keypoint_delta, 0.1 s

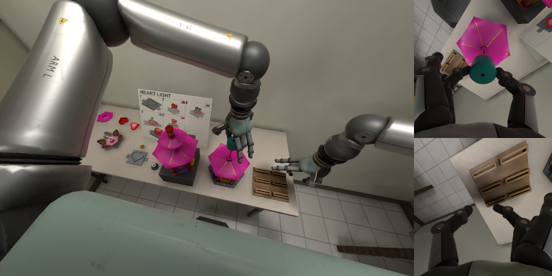R 388 573 216, -1 100 0, -85 0 52, 38, tips 0 -29 144, 23 103 129, 0 27 146, -23 100 132. L 103 443 307, 2 100 -3, -44 3 90, 41, tips 0 30 145, 23 -78 145, 0 -28 146, -23 -78 145. Base. Head 13 53. Camera 1499, 0 81 59, 100 0 0

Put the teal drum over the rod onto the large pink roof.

R500500500504500498496500502t500500500i500500500m500501500r500504496 L500505500507499487494500513t500484496i500500500m500525492r500500500 B500500500
